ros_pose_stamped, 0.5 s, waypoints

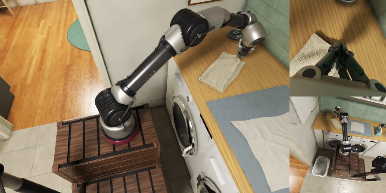R 528 -854 952, 44 -32 -84, -58 -82 0, 4. Camera -171 -160 1639, 61 -8 -79, -21 -98 -6
pose: {position: {x: 0.5275, y: -0.8536, z: 0.9515}, orientation: {x: 0.914, y: -0.291, z: 0.270, w: 0.087}}
gripper: {position: 0.0038}

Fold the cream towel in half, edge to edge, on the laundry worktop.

pose: {position: {x: 0.5235, y: -0.8583, z: 0.9407}, orientation: {x: 0.913, y: -0.295, z: 0.269, w: 0.088}}
gripper: {position: 0.0000}
